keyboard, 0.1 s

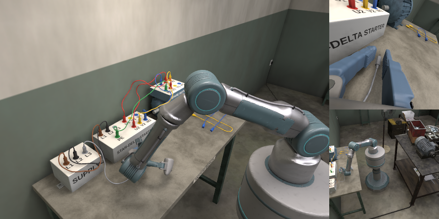R -39 694 795, 20 39 90, 98 -2 -21, 21. Base. Camera 731, 2 52 86, 100 -4 0

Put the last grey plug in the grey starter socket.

> f5 x2
